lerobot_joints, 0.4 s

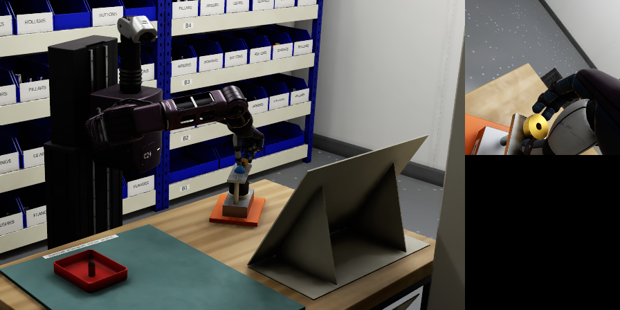R joints 119 51 -103 96 134 -70 -44, 462 -127 124, 1 0 -100, 8 100 0, 30, tips 13 18 105, 20 60 105, 5 60 105, -8 34 55, -18 33 50. Torso joints 505. Base. Camera 1176 -1876 759, -37 87 -31, 91 40 4
{"j1.pos": 119.5, "j2.pos": 50.9, "j3.pos": -103.2, "j4.pos": 96.0, "j5.pos": 133.9, "j6.pos": -69.8, "j7.pos": -44.0, "grip.pos": 37, "thumb_x.pos": 12.6, "thumb_y.pos": 17.7, "thumb_z.pos": 104.6, "index_x.pos": 20.2, "index_y.pos": 60.1, "index_z.pos": 105.3, "middle_x.pos": 5.5, "middle_y.pos": 60.2, "middle_z.pos": 105.2, "ring_x.pos": -8.4, "ring_y.pos": 33.7, "ring_z.pos": 55.3, "little_x.pos": -17.6, "little_y.pos": 32.8, "little_z.pos": 49.6, "t1.pos": 504.9, "forward.pos": 0.0, "left.pos": 0.0, "turn_left.pos": 0.0}

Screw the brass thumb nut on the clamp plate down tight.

{"j1.pos": 119.6, "j2.pos": 50.7, "j3.pos": -103.5, "j4.pos": 96.0, "j5.pos": 133.7, "j6.pos": -69.9, "j7.pos": -43.2, "grip.pos": 23, "thumb_x.pos": 12.6, "thumb_y.pos": 22.7, "thumb_z.pos": 104.5, "index_x.pos": 20.3, "index_y.pos": 54.1, "index_z.pos": 105.4, "middle_x.pos": 5.5, "middle_y.pos": 54.2, "middle_z.pos": 105.2, "ring_x.pos": -8.5, "ring_y.pos": 34.1, "ring_z.pos": 55.0, "little_x.pos": -18.2, "little_y.pos": 32.9, "little_z.pos": 48.9, "t1.pos": 504.8, "forward.pos": 0.0, "left.pos": 0.0, "turn_left.pos": 0.0}
